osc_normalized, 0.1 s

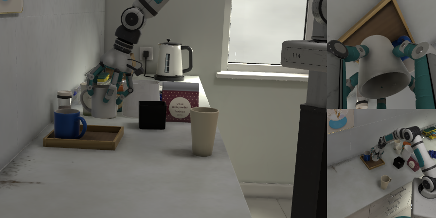R 529 -501 150, 25 -23 -94, 63 -70 34, 75, tips 0 -47 146, 42 -14 145, 27 36 146, -26 36 146, -41 -14 146. Camera 1503 757 429, -69 -70 -20, -72 69 4

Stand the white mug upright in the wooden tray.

[0.012, -0.125, -0.039, 0.003, -0.002, -0.094, 0.24, 0.000, 0.000, 0.000, 0.000, 0.000, 0.000, 0.000, 0.000, 0.000, 0.000, 0.000, 0.000, 0.000, 0.000, 0.000]
